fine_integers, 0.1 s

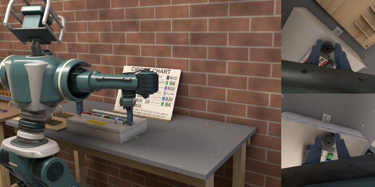R 312 -292 78, 0 0 -100, -87 -49 0, 29. L 305 50 76, 0 0 -100, 88 48 0, 28. Base. Camera -883 -1242 569, 78 58 -23, 59 -81 -3
31155,-29227,7838,-27064,15928,43,2890,30469,4993,7638,-16016,-27018,59,2836,0,0,0

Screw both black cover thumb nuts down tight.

31211,-29145,7938,-27799,14612,44,1790,30469,4993,7638,-14094,-28071,60,1836,-7,-22,-1
